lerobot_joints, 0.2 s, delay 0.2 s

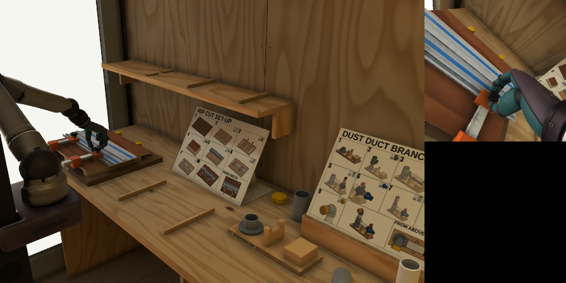R joints -97 52 -62 100 36 27 24, 435 385 103, -1 0 -100, 100 7 -1, 26, tips 12 25 124, 24 66 125, 6 68 125, -10 43 56, -22 41 51. Torso joints 646. Base. Camera -333 -1229 811, 62 69 -37, 74 -67 -1
{"j1.pos": -96.7, "j2.pos": 52.0, "j3.pos": -62.2, "j4.pos": 100.0, "j5.pos": 36.2, "j6.pos": 27.2, "j7.pos": 24.1, "grip.pos": 27, "thumb_x.pos": 11.8, "thumb_y.pos": 25.4, "thumb_z.pos": 123.9, "index_x.pos": 23.7, "index_y.pos": 65.8, "index_z.pos": 124.9, "middle_x.pos": 6.3, "middle_y.pos": 67.9, "middle_z.pos": 125.3, "ring_x.pos": -10.1, "ring_y.pos": 42.5, "ring_z.pos": 56.1, "little_x.pos": -21.7, "little_y.pos": 41.3, "little_z.pos": 50.8, "t1.pos": 645.6, "forward.pos": 0.0, "left.pos": 0.0, "turn_left.pos": 0.0}

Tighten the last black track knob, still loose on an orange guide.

{"j1.pos": -96.8, "j2.pos": 52.1, "j3.pos": -62.4, "j4.pos": 100.0, "j5.pos": 36.2, "j6.pos": 27.4, "j7.pos": 24.3, "grip.pos": 40, "thumb_x.pos": 14.6, "thumb_y.pos": 20.3, "thumb_z.pos": 123.9, "index_x.pos": 23.7, "index_y.pos": 72.8, "index_z.pos": 124.9, "middle_x.pos": 6.2, "middle_y.pos": 73.5, "middle_z.pos": 125.3, "ring_x.pos": -10.0, "ring_y.pos": 40.2, "ring_z.pos": 62.2, "little_x.pos": -21.8, "little_y.pos": 39.7, "little_z.pos": 55.4, "t1.pos": 645.6, "forward.pos": 0.0, "left.pos": 0.0, "turn_left.pos": 0.0}
